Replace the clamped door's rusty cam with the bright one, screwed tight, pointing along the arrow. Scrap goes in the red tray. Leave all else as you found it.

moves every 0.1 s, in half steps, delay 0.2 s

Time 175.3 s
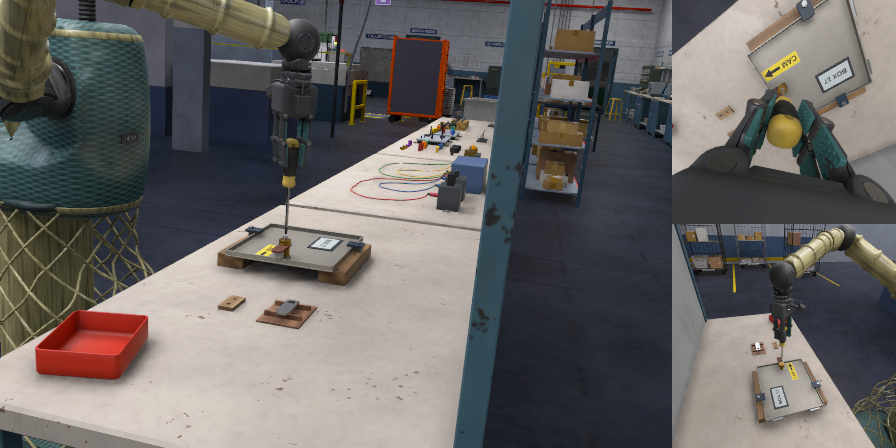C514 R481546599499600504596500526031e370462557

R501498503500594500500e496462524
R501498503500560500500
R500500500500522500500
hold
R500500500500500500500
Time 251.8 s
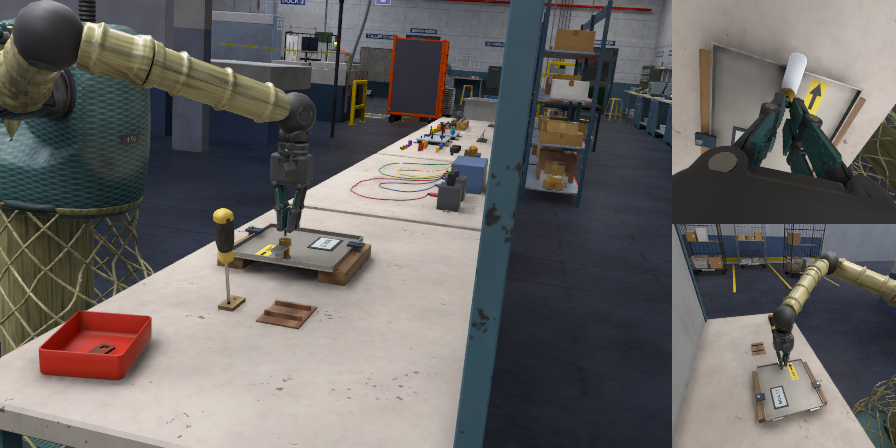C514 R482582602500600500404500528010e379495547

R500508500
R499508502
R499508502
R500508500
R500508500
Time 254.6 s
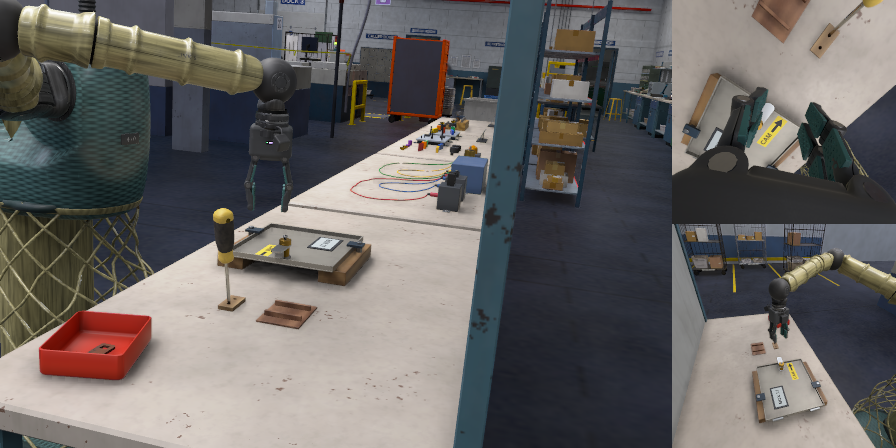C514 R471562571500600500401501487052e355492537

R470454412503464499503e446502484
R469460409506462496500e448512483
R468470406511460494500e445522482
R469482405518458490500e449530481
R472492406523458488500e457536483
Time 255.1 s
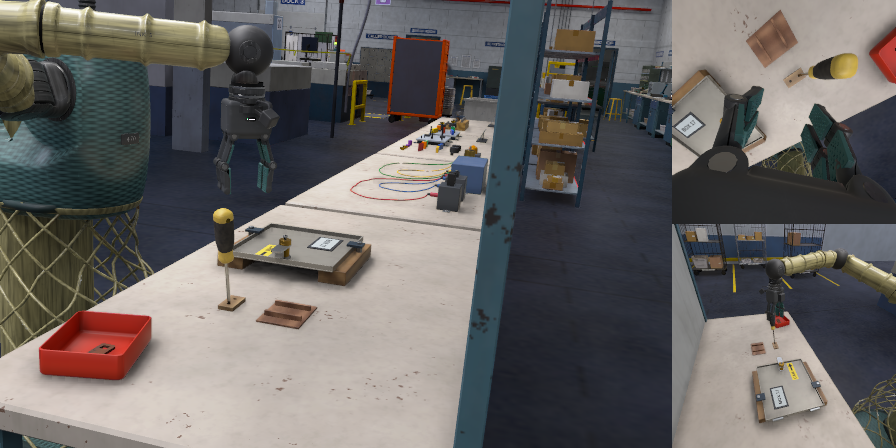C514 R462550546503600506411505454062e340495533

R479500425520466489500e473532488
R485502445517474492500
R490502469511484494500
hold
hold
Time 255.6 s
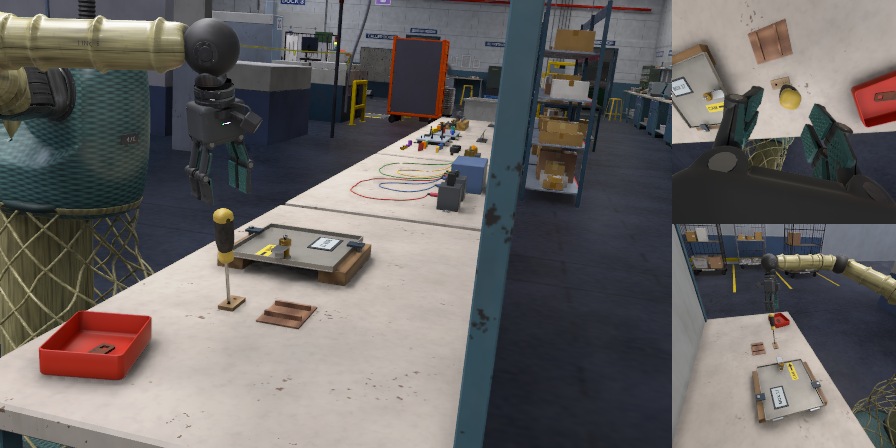C514 R456550528507597525429522433062e333502530

hold
hold
hold
hold
hold
hold
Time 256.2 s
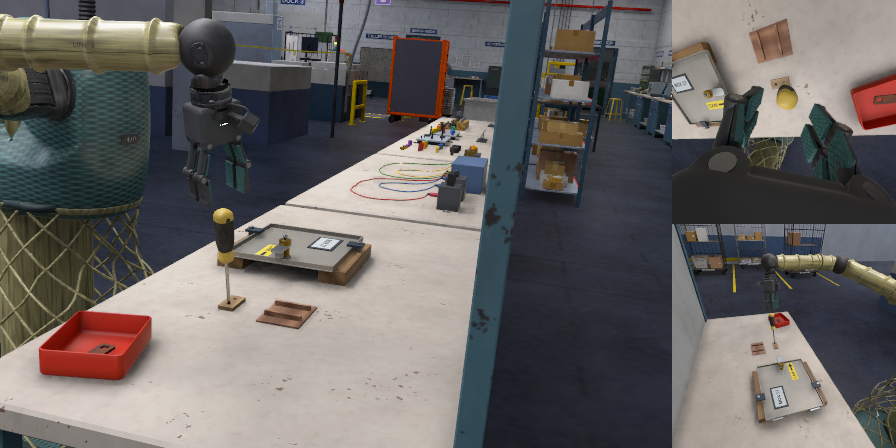C514 R456550528507597525429523433062e333502530

R501498503
hold
R501498503
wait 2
R505520502502498501500
R507544503505498502491
R509564509
R508572512504500502489e511528496
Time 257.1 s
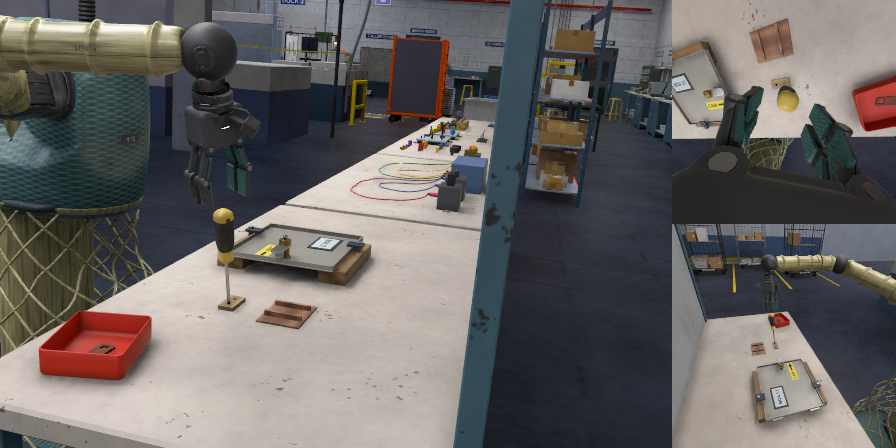C514 R457554528506596527430523433059e334504530

R504560515e506526496
R502544514500500500500e503518497
R500522509
hold
hold
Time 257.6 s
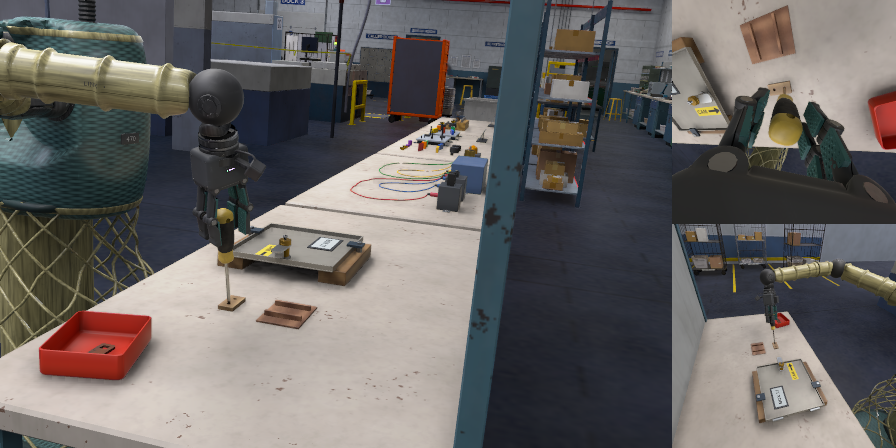C514 R458569531505596528429523433048e336509529

R499498502500500500460
R501498503500500500460
R501498503500500500460
R501500503500500500490
R499500502500500500490
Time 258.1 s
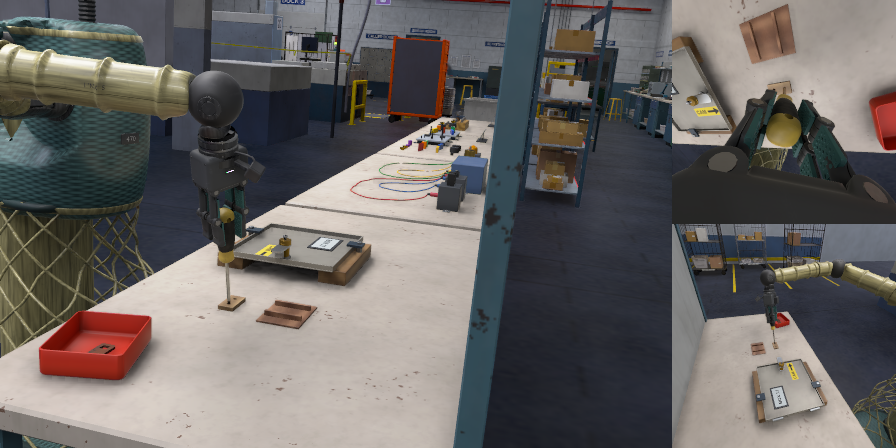C514 R458568531505596528429523433031e336509529

R499498502500500500490
hold
hold
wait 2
R501490498
R500480496
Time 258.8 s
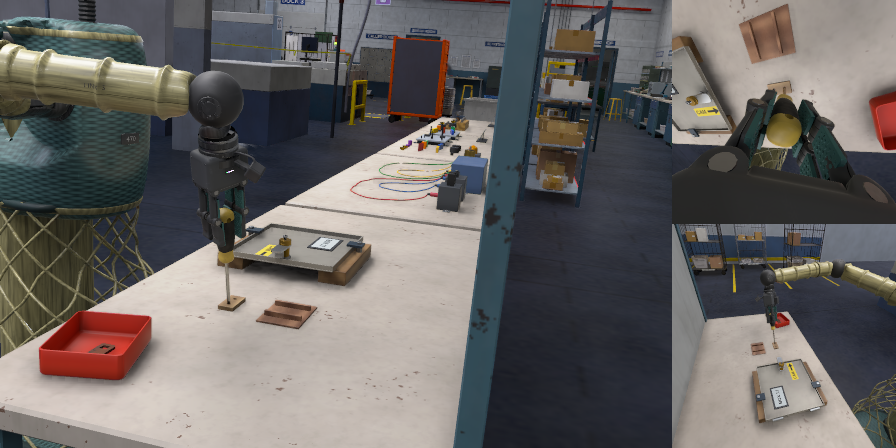C514 R458568531505596528429523433031e336509529

R499470493
R500462496498498499500
R506454516496494500500
R513448543491488500500e515478507
R520450568487482501500e525476509
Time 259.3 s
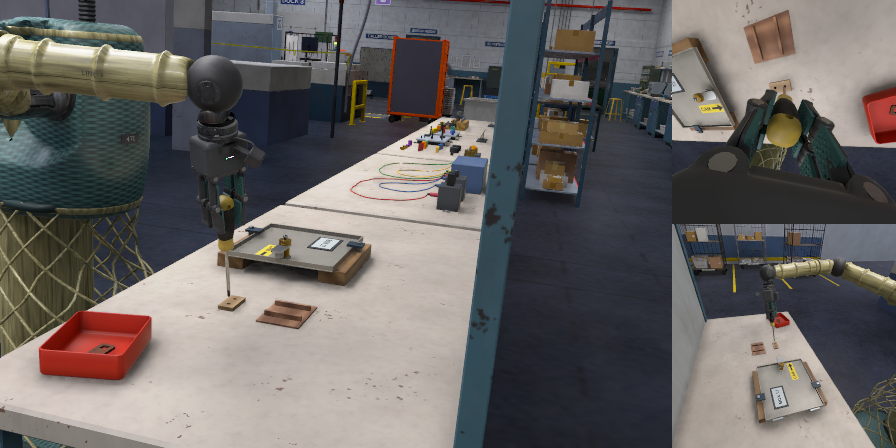C514 R459560531505596527431523431031e336505530

R525456586484476502500
R528460594482476501500
R528460594483476499500
R526460593485476500500e542468519
R526462593487474501500e547472521
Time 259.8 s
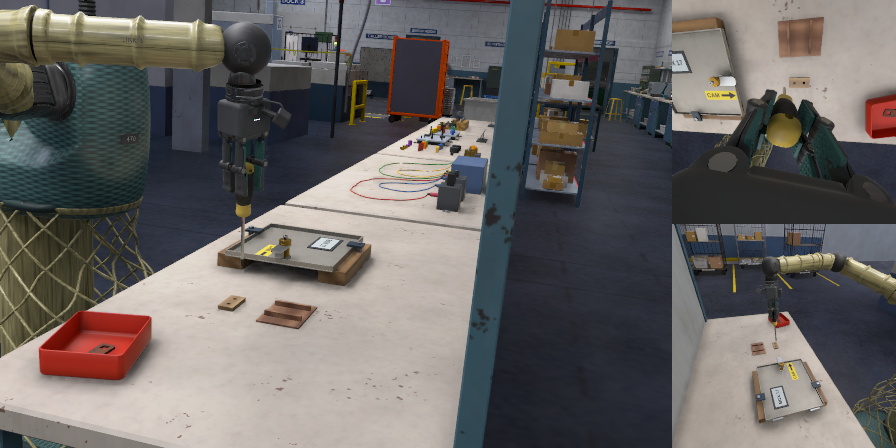C514 R465548552501599513446511416031e345495533

R529470592487474499500e548468524
R531474595490472498500e552470526
R531480597492468499500e554476527
R532488598494466499500e557482528
R530496593497468501500e556488527
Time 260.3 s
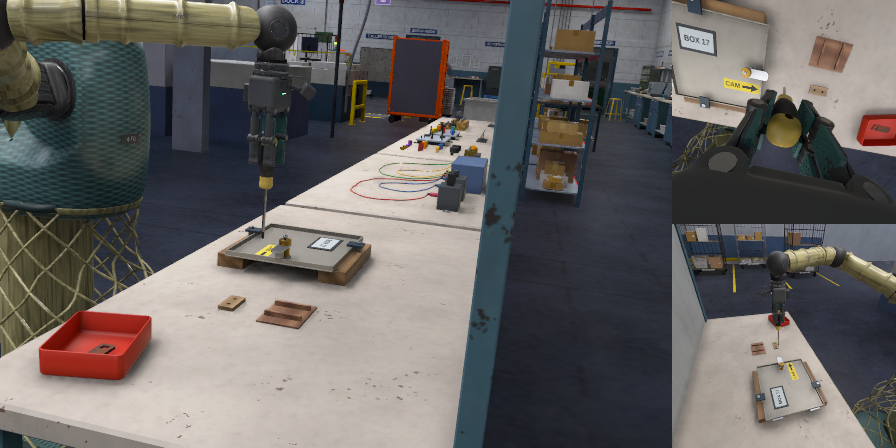C514 R473541578500600501470501404031e359488540

R528498583500470500500e550494525
R521500565501476498500e539498520
R514502546503484499500e527502512
R506500525502492501500
hold
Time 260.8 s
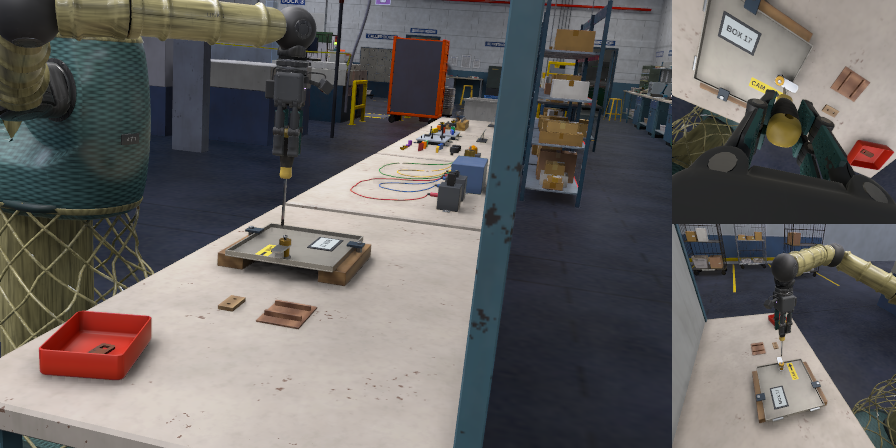C514 R480540598500600500495500400031e371486546

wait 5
R500500500
hold
hold
hold
R500506500500488500500
R502514501501474498500
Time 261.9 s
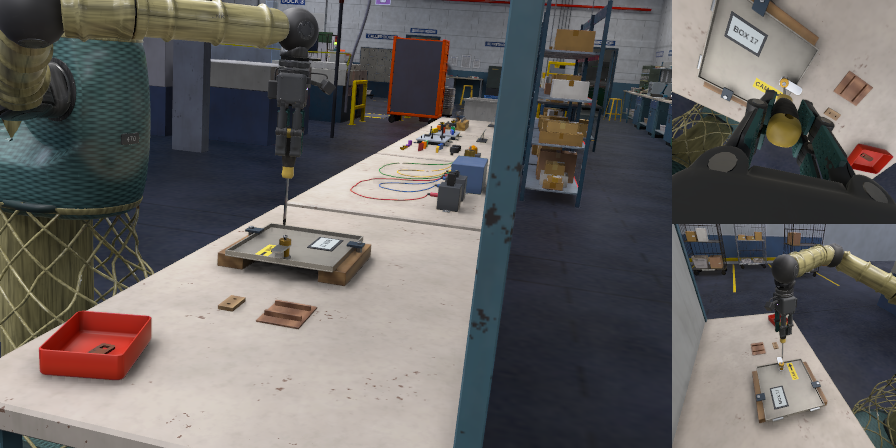C514 R480541598500600500496500400031e372486546

R504518502501470498500
R502518501500470500500
R502516501500478500500
R502514501500486500500
R500512500e502514496
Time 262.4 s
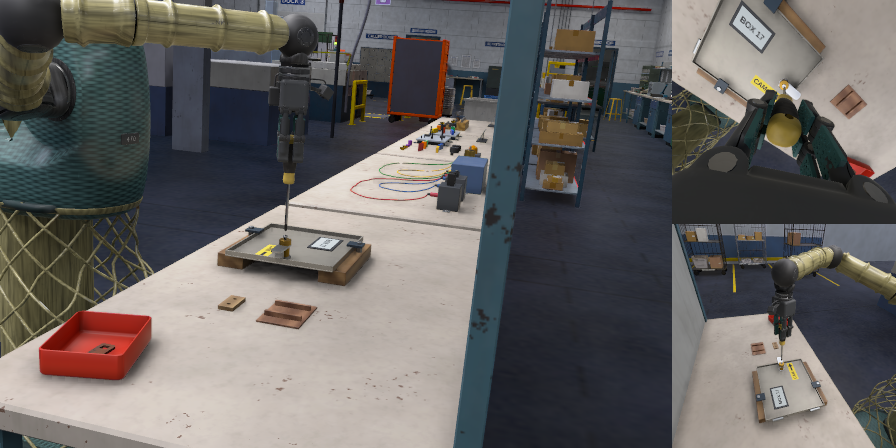C514 R481545598500600500519500402031e372488546

R499510502500498500500
R500510500
R500512500500506500500
R500512500500544500500
R502512501500582500500e498488504
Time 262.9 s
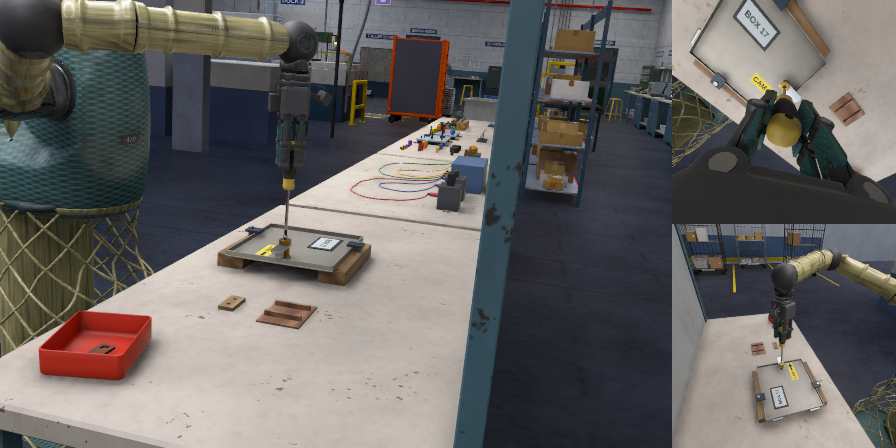C514 R481547599500600501522501403031e372490545

R502512501499600502500e500486504
R502512501500606500500e499482506
R500512500498606499500e498482505
R500512500498606499500e499480508
R502512501500604500500e500478509
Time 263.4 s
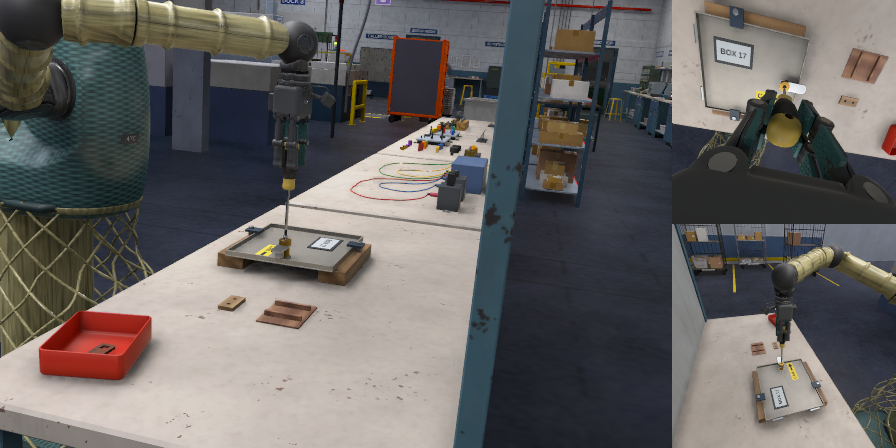C514 R481547599501600501446501416031e372485547

R502512501500604500500e500478509
R502512501500606500500e501476512
R503512499500606500500e500476511
R503512499500606500500e501476512
R502512501500606500500e501472513
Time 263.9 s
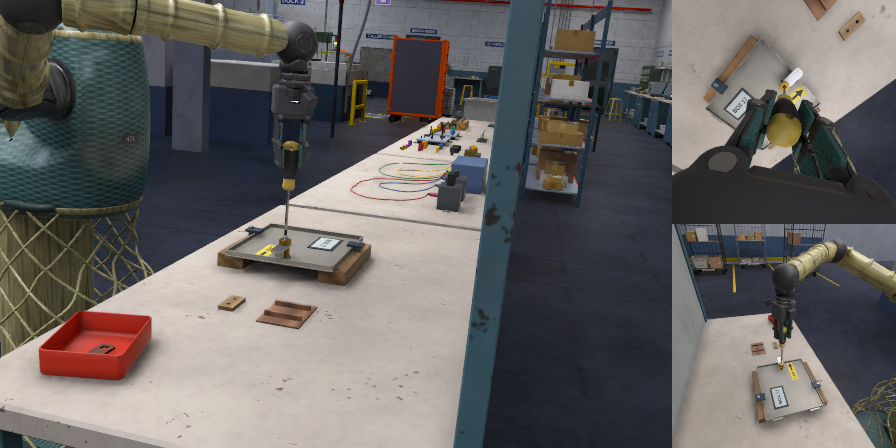C514 R481547599501600500400501497031e371478549

R500512500498604499500e501474513
R500512500498606499500e501474513
R501512498500608500500e500472515
R501512498500608500500e501470518
R503512499500610500500e502468521
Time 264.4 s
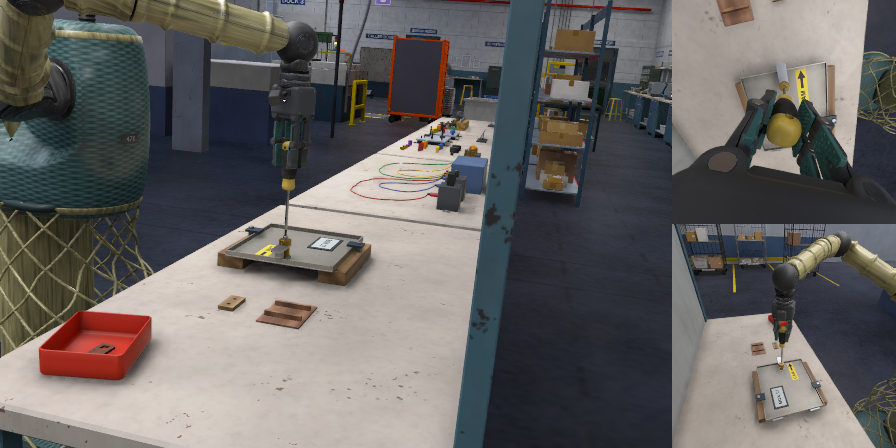C514 R481547599500600499442501581031e371470553

R502512501500612500500e504468521
R502512501498612499500e503466523
R500512500498610499500e500464524
R501512498500610500500e501464527
R501512498500610500500e500462529
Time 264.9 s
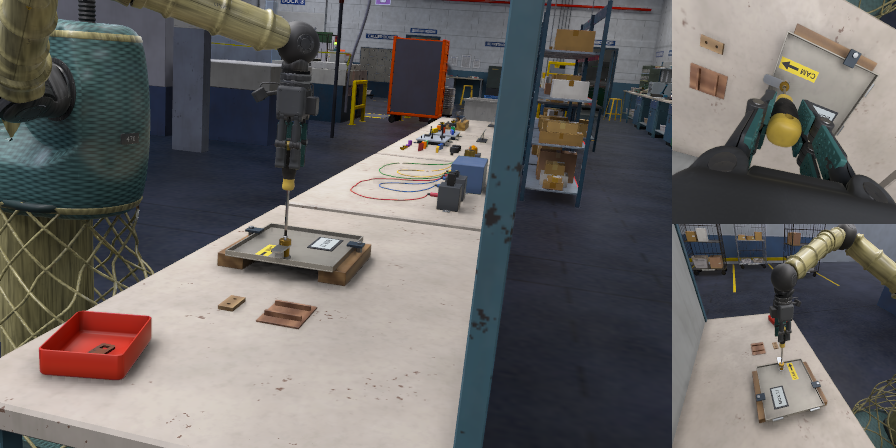C514 R481547599499600499539501592031e372460560

R500512500498610499500e503460532
R500512500498614499500e503458537
R500512500498614499500e503456541
R500512500500612500500e506456545
R500512500500586500500e508466536
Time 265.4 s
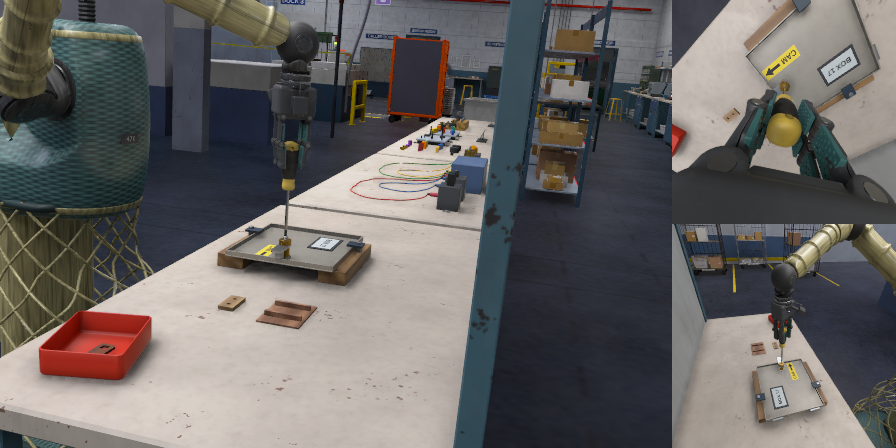C514 R481547598499600500599501514031e372449569

R500512500500544500500e504484520
Re504498506
R501512498500502500500
hold
R500504500
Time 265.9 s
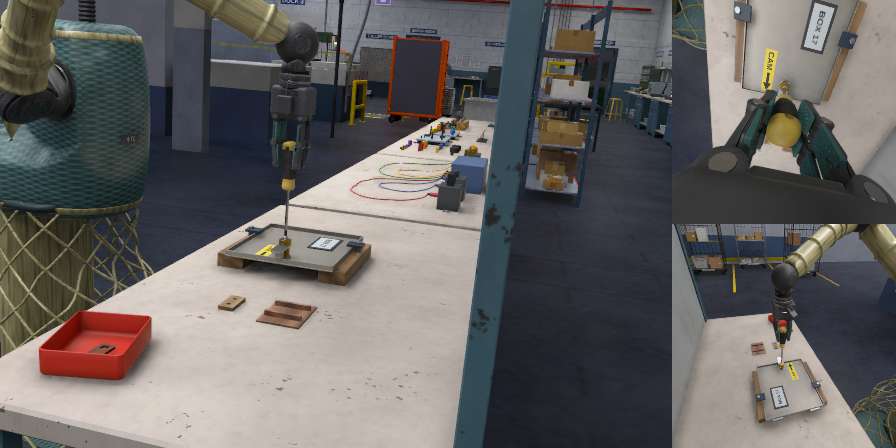C514 R481547598500600500594501465031e373444574

R500494500
R500488500500478500500e496506489
R499488502500438500500e495524472
R500496500500408500500e498538462
R503500499500392500500e499544458
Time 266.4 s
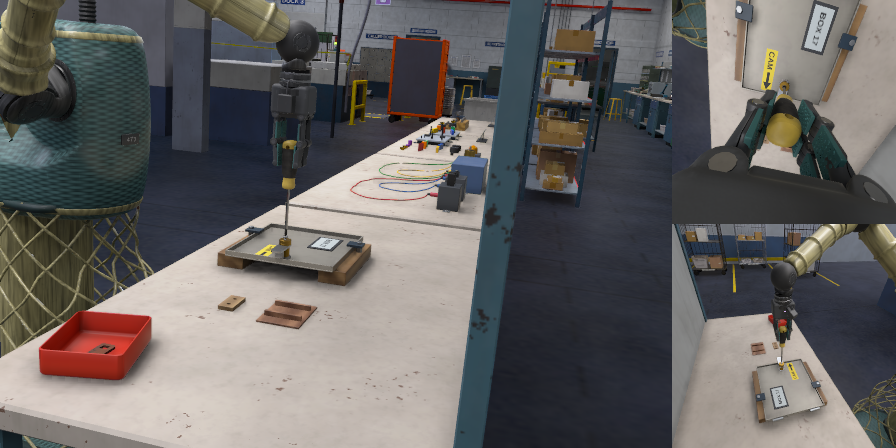C514 R481545599499600500599501486031e372446571

R502500501500388500500e498546460
R501500503500390500500
R501500503500390500500e501544468
R502500501500392500500
R500502500499394502500e502540472
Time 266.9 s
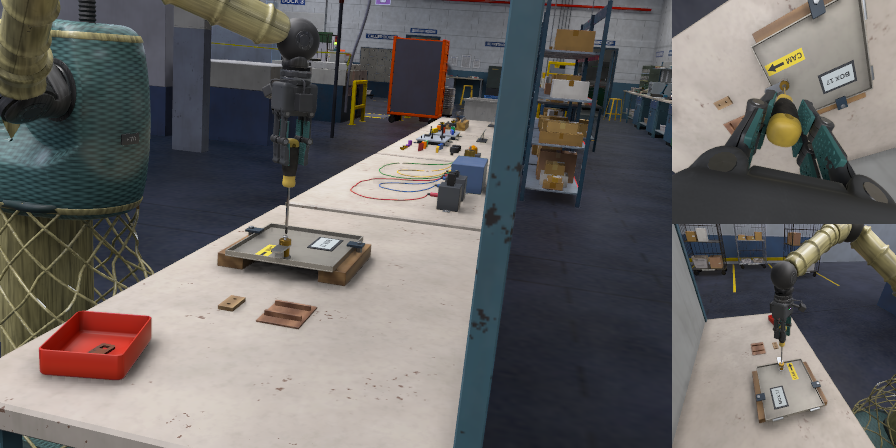C514 R481545599500600499571501571031e371458561

R499500502500392500500
R499500502500390500500e500538476
R499500502500392500500
R499500502500392500500e501538478
R499500502499394502500
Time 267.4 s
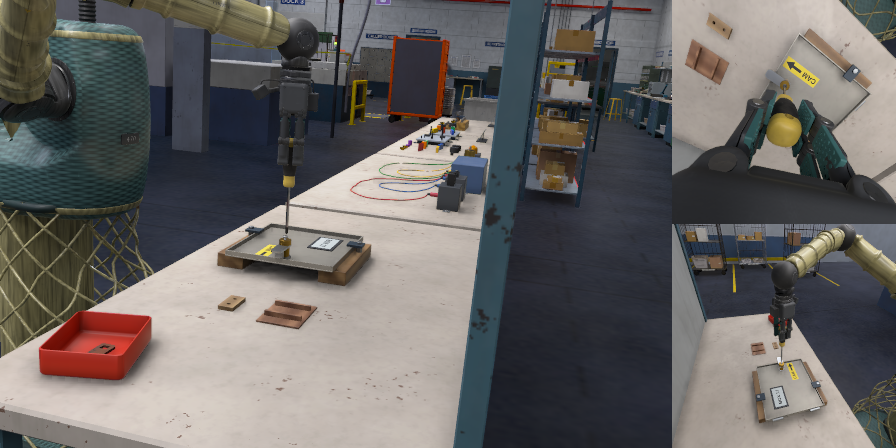C514 R481545599500600499477501597031e371467555

R499500502499396502500e503534484
R499500502502396501500
R500502500502396501500e501534483
R500500500500396500500
R499500502500396500500e501528487
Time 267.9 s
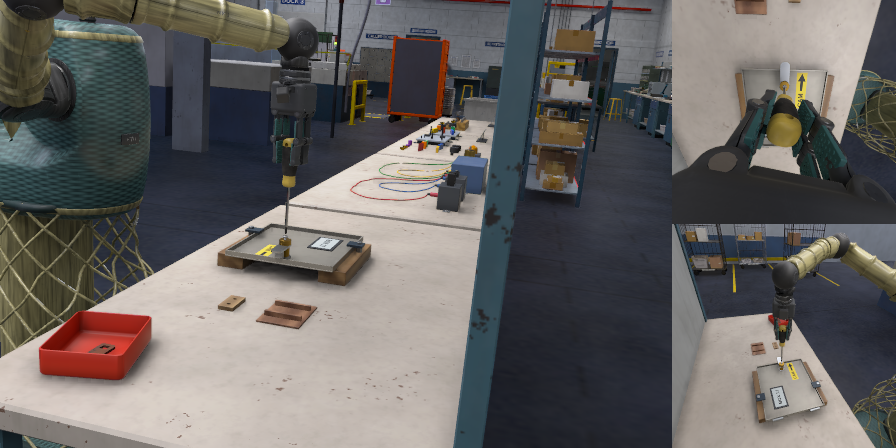C514 R481545599501600500406501534031e371477550

R499498502500396500500
R500500500500398500500e502528490
R500500500500398500500
R500500500502398501500e504528491
R499500502502396501500
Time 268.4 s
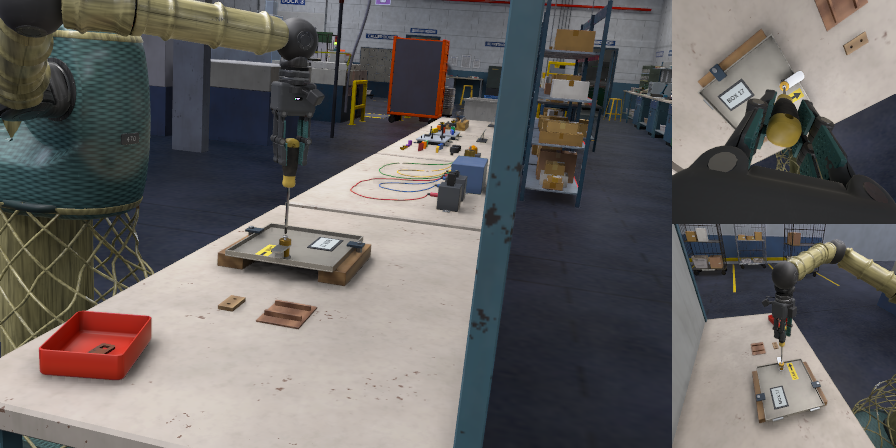C514 R481545599501600500418501442031e371483547

R500500500500416500500e503522493
R500500500498456499500
hold
hold
R499504502
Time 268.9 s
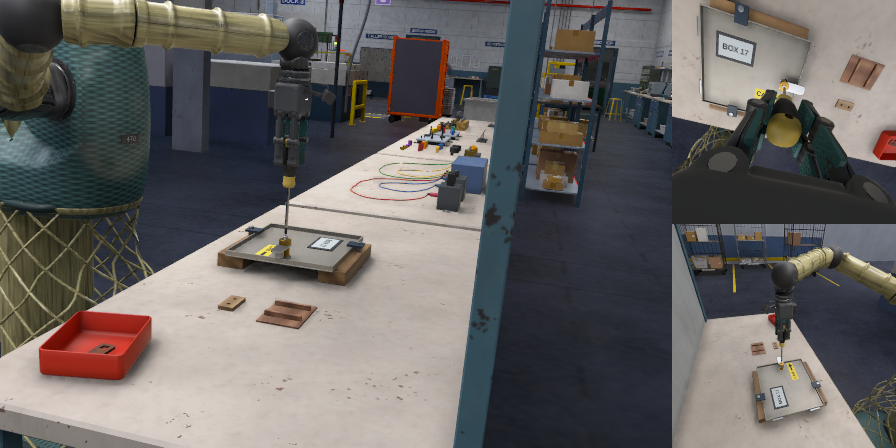C514 R481545598501600500473501404031e372488546

R499508502
R499512502
R501510503500506500500
R501508503500542500500
R501508503500580500500e500488504
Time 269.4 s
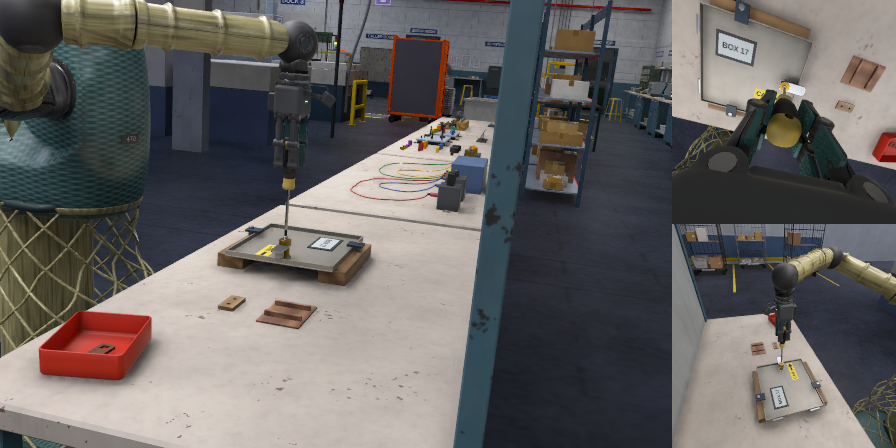C514 R481547599501600501472501404031e372488546

R501508503500600500500e499484506
R502508501500604500500e499484506
R502508501500604500500e499480508
R502508501500604500500e498474510
R502508501500604500500e500476511
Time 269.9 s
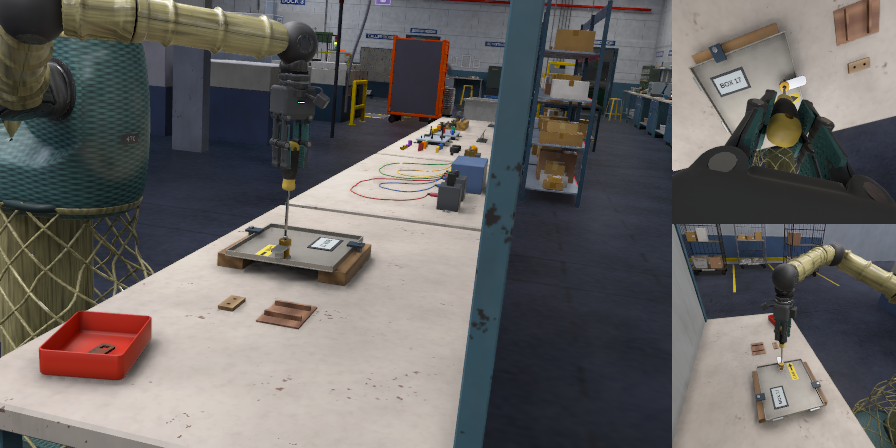C514 R481547599501600500413501452031e372483548

R502508501500606500500e500476511
R502508501500606500500e500476511
R502508501500606500500e500474511
R502508501500604500500e499474513
R502508501500606500500e500472515
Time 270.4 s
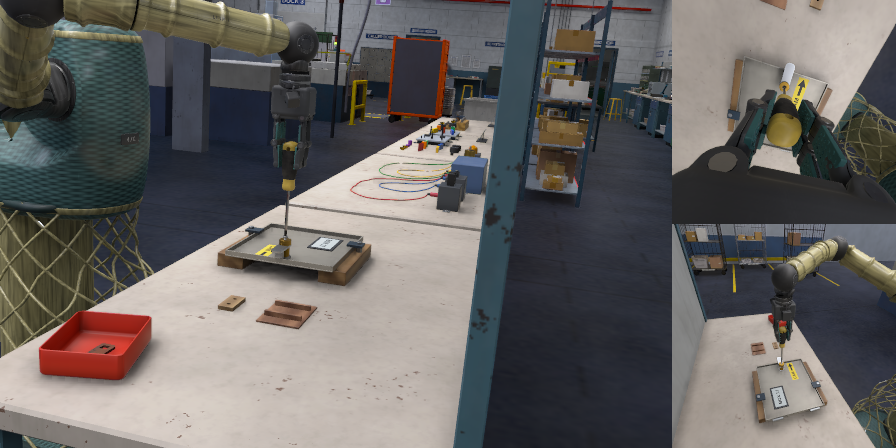C514 R481547599500600499411501545031e372475551

R502508501498608499500e500472515
R500508500499610497500e499468517
R500508500501608498500e498466519
R500508500500610500500e500466520
R502508501500610500500e503466523
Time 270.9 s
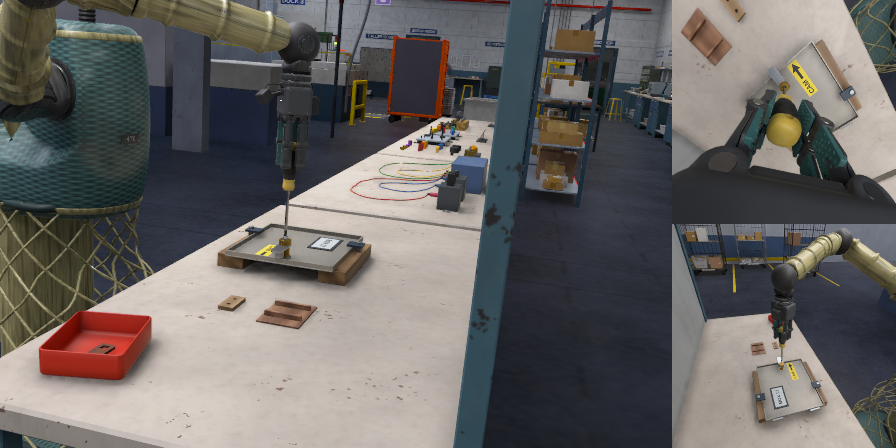C514 R481547599500600499500501600031e372466556

R502508501500610500500e502466525
R500508500498610499500e501464527
R500506500498608499500e500462529
R500506500500612500500
R500506500500614500500e503456537
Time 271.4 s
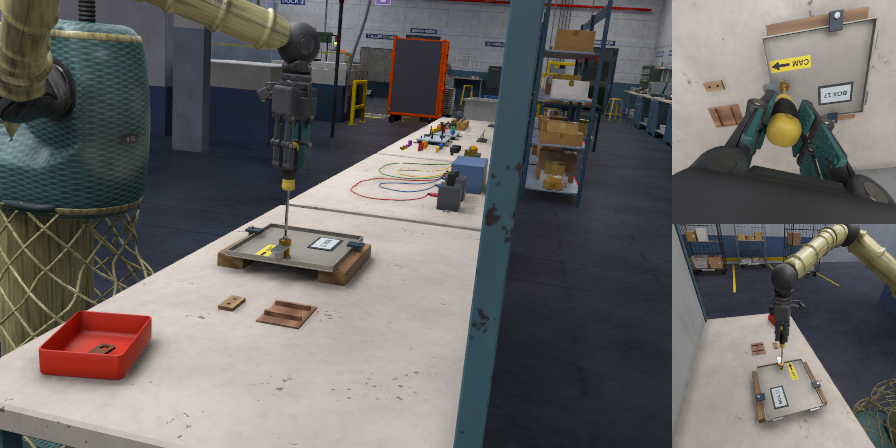C514 R481547599499600500579501561031e372456563

R499506502498608499500e503460537
R499506502498600499500
R499506502500564500500
R500506500499526502500
hold
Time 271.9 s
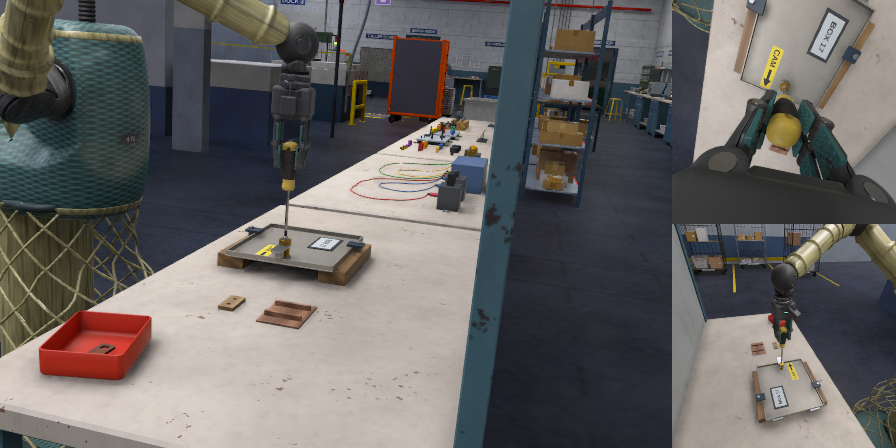C514 R481547598500600501595500470031e372446572

R500506500
R500506500500500500500
R499498502e498504495
R499488502500496500500
R500488500500464500500
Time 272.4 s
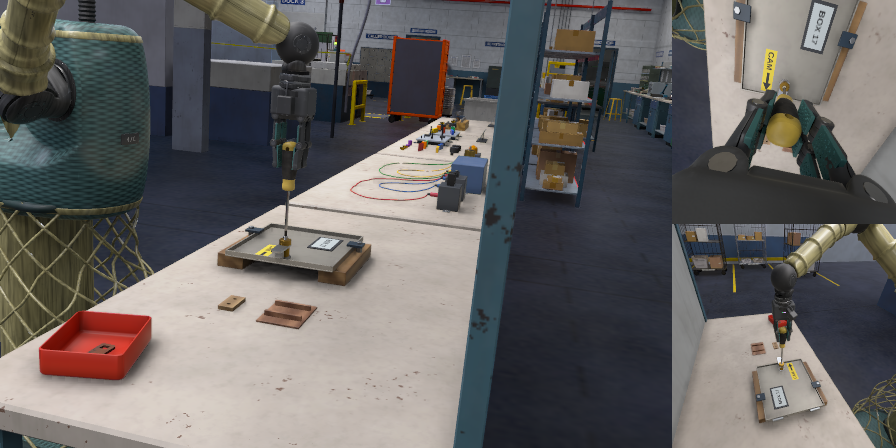C514 R481547599500600500594501465031e372445572

R502492501500424500500e499530469
R502498501502402501500e499544458
R501502498502392501500e499548458
R500502500500388500500
R501498503500392500500e501542470
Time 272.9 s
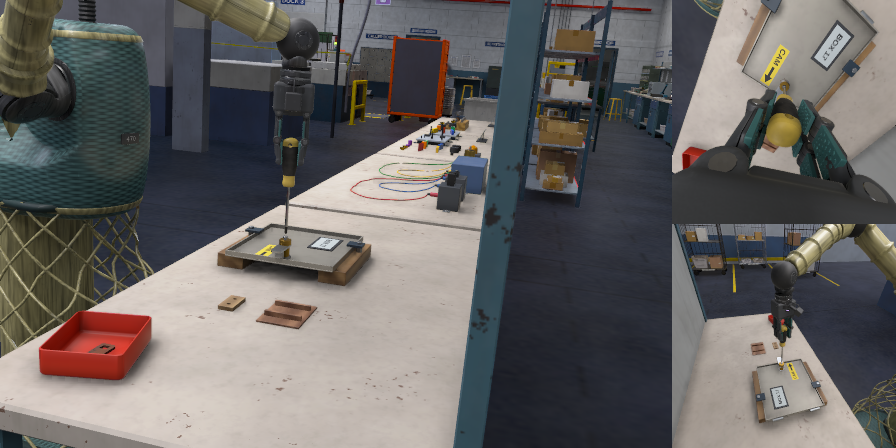C514 R481546599499600500597501523031e371453565

R501498503500392500500
R502502501500392500500e502542472
R500500500500392500500
R499500502500392500500e501538474
R498500504500392500500
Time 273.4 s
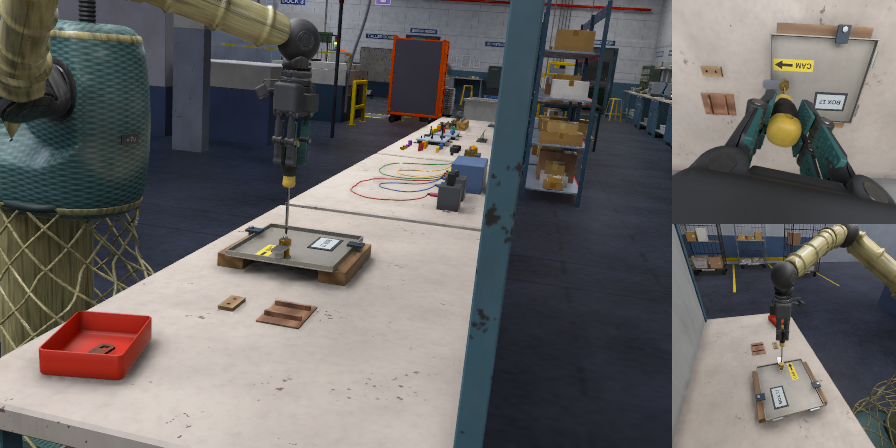C514 R481546598500600499521501598031e371464557

R499502502500392500500e503538479
R499500502501392503500
R502500501502396501500e503534484
R501498503500396500500
R499500502500398500500e500532485
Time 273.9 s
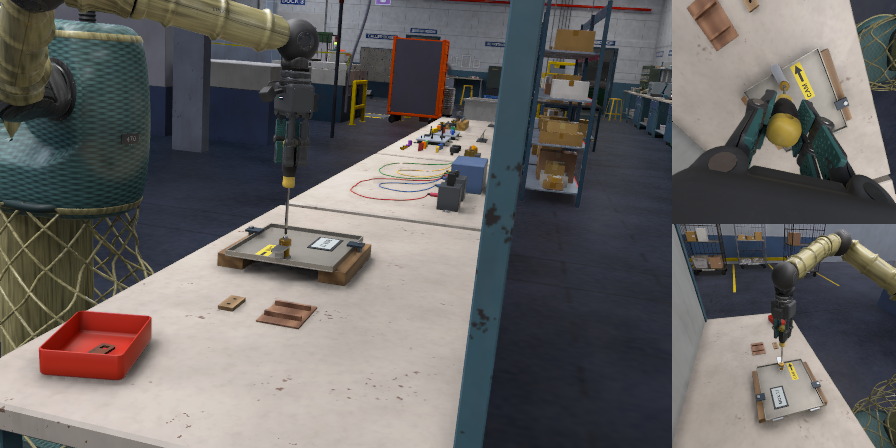C514 R481546599500600499436500577031e371473552

R497498501500396500500
R500502500500396500500e499528487
R500500500500398500500e501530487
R500500500502398501500
R500500500502396501500e502526490
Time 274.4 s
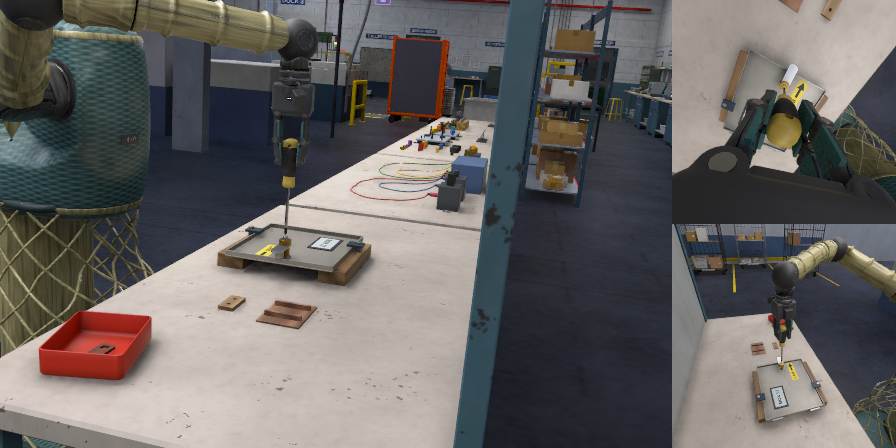C514 R481546599501600499402501480031e372481548

R499500502500396500500
R499500502500400500500e504528491
R500498500500404500500
R500502500500434500500
R500500500500474500500
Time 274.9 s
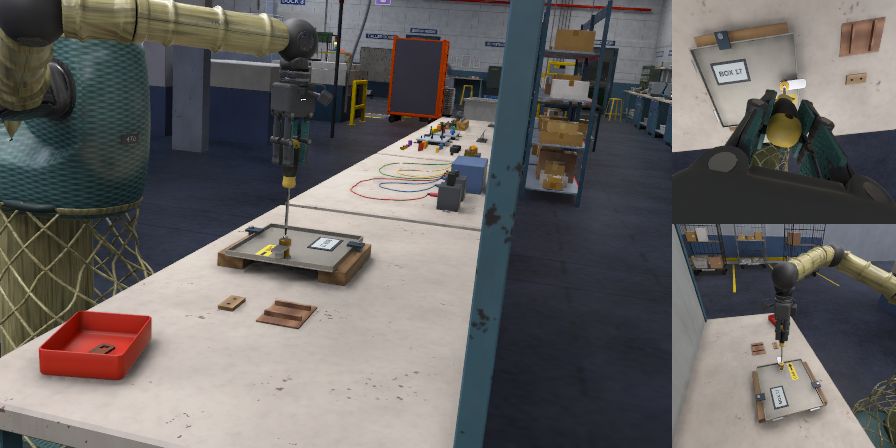C514 R481545599501600500451501413031e372488546

hold
R501498503500500500500
hold
R499502502
R498506504
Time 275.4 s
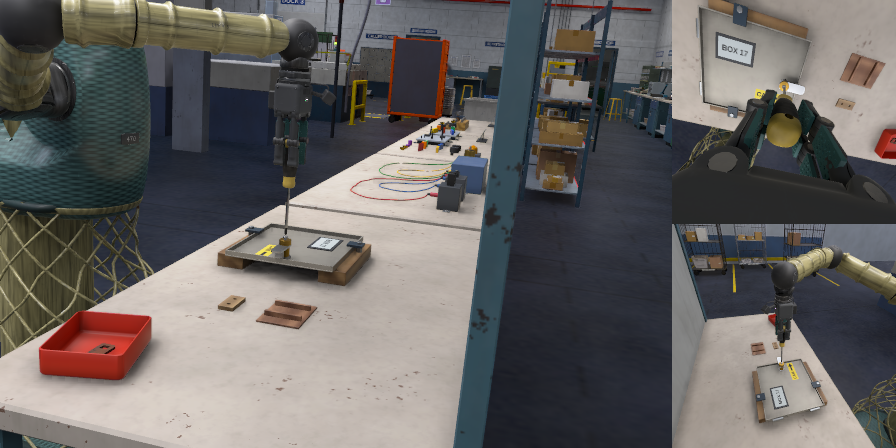C514 R481546599501600500470501405031e372488546

R498510504
R499512502500502500500
R501510503500532500500e502502501
R502508501500572500500e501496503
R502508501502594501500e498488504
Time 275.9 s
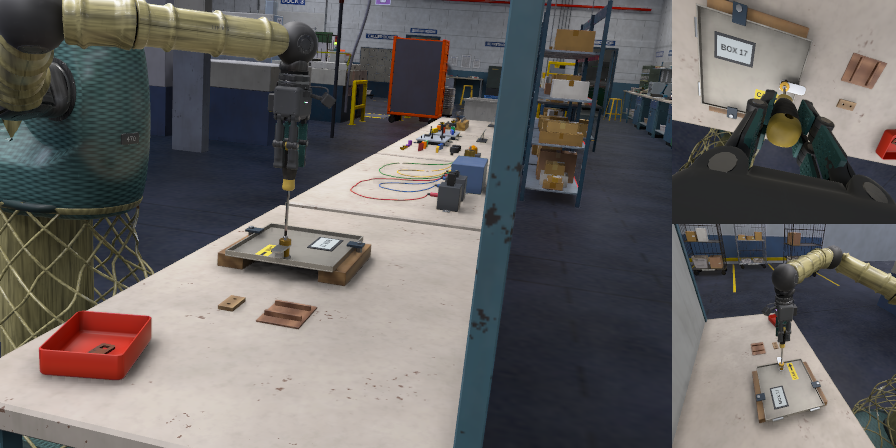C514 R481547599501600500466500406031e372488546

R502508501502602501500e498482505
R501508503500604500500e499478508
R501508503500606500500e499478508
R501508503500606500500e499478508
R500508500502604501500e499478508
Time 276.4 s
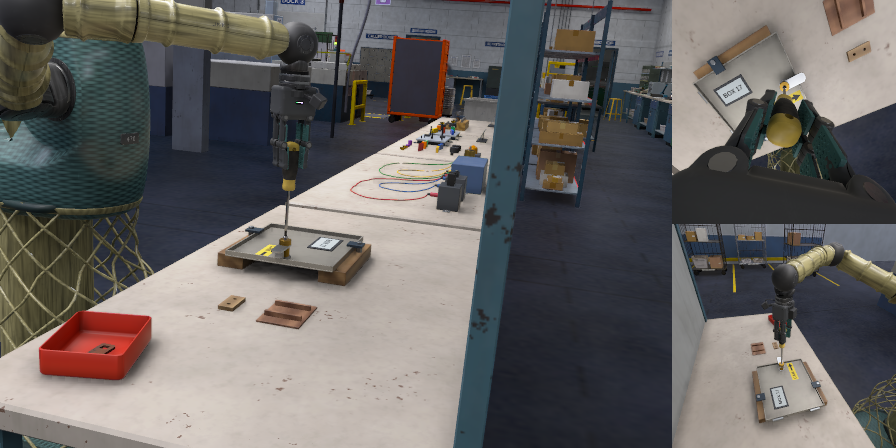C514 R481547599501600499406500467031e372482548

R500508500503604499500e498478510
R500508500502606501500e500476511
R501508503500606500500e501478512
R501508503500604500500e502474514
R502508501502606501500e502472516
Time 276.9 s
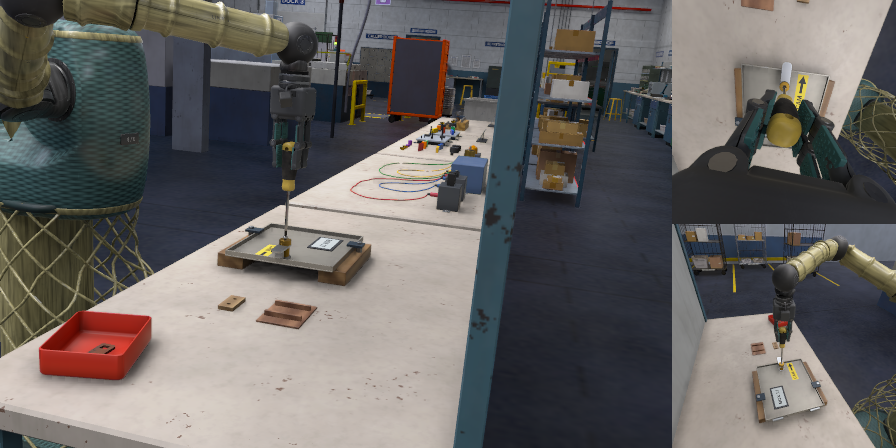C514 R481547599501600499420501560031e372475551

R502508501502608501500e500472515
R500508500500610500500e499470517
R499506502500610500500e499470517
R500506500501608498500
R500506500502610501500e501464522
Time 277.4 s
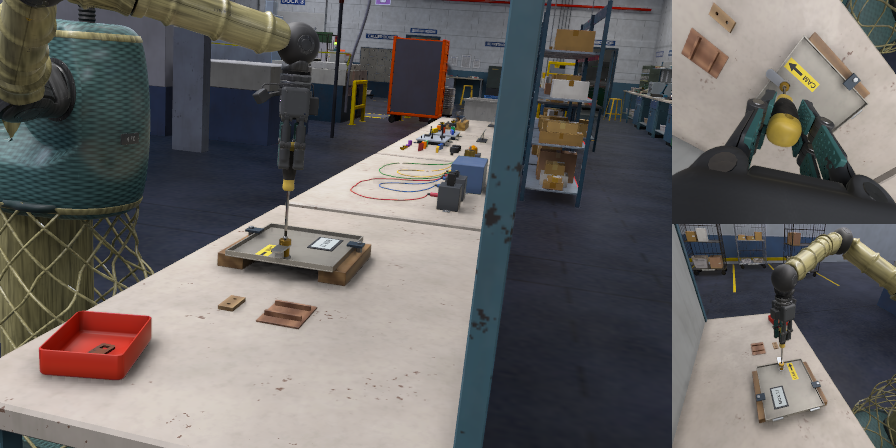C514 R481547599500600499507501600031e372466556

R500506500500610500500e503468523
R501506503500608500500
R499506502500610500500e502462529
R499506502500610500500
R500506500500608500500e502462534
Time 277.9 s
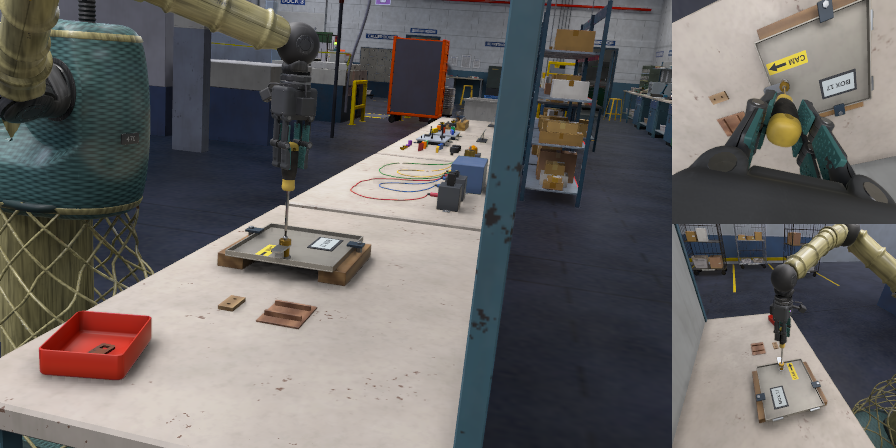C514 R481547599499600500589501546031e372456563

R499506502500602500500
R499506502500574500500
R499506502500534500500
hold
hold
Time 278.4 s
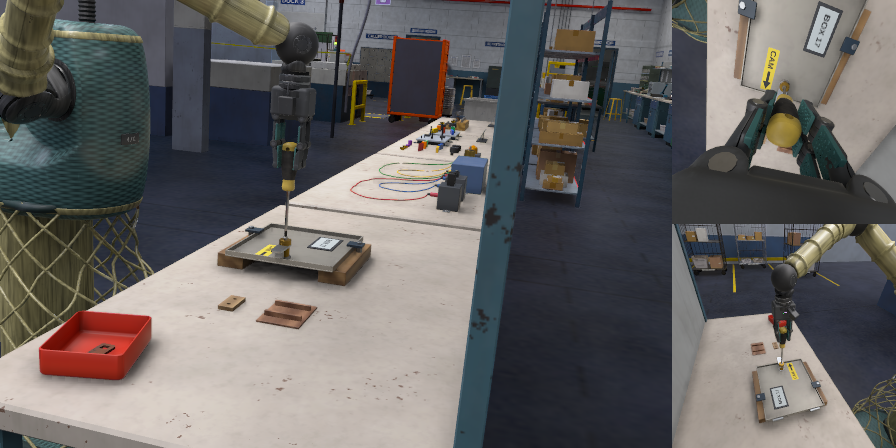C514 R481547599500600500594500466031e372447571

R500496500e499506493
R502488501502494501500
R502488501502460501500
R500494500500422500500e496530470
R500498500500400500500e498542462
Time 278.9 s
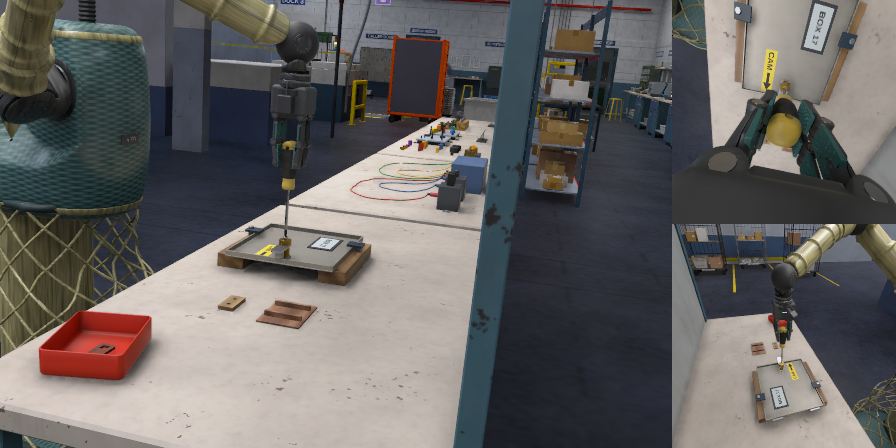C514 R481546599499600501595501470031e372448569

R502500501500390500500e500546461
R502500501500388500500
R501500503500390500500e501542470
R501500503500394500500
R500500500502394501500e501540474
